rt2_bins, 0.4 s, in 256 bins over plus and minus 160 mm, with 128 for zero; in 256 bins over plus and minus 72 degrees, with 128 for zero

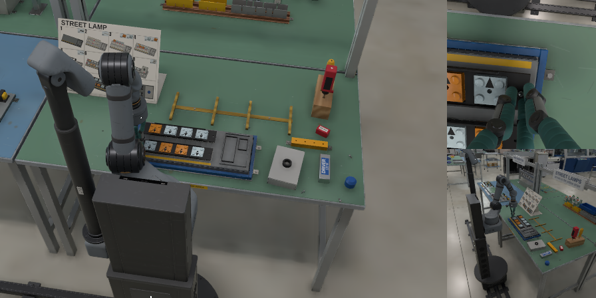R 382 169 66, 0 -1 -100, -74 67 0, 12. Base. Camera -784 -263 1453, 65 6 -76, 14 -99 3

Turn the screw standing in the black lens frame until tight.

0 128 128 128 128 128 217 230 128 128 128
